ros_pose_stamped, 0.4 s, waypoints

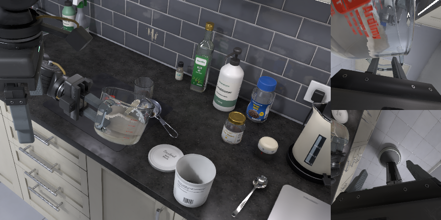R 387 8 1340, 0 0 -100, 0 -100 0, 110. L 508 228 1144, 73 -67 -14, 10 -10 99, 34. Camera 488 -435 1679, 20 77 -61, 98 -18 10
right_pose: {position: {x: 0.3870, y: 0.0075, z: 1.3397}, orientation: {x: 1.000, y: 0.001, z: 0.000, w: 0.001}}
right_gripper: {position: 0.1100}
left_pose: {position: {x: 0.5084, y: 0.2278, z: 1.1440}, orientation: {x: 0.691, y: 0.303, z: 0.266, w: 0.600}}
left_gripper: {position: 0.0341}

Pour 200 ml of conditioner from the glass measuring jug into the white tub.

right_pose: {position: {x: 0.3866, y: 0.0070, z: 1.3401}, orientation: {x: 1.000, y: 0.001, z: 0.000, w: 0.000}}
left_pose: {position: {x: 0.5508, y: 0.1475, z: 1.1506}, orientation: {x: 0.703, y: 0.267, z: 0.138, w: 0.645}}
left_gripper: {position: 0.0735}
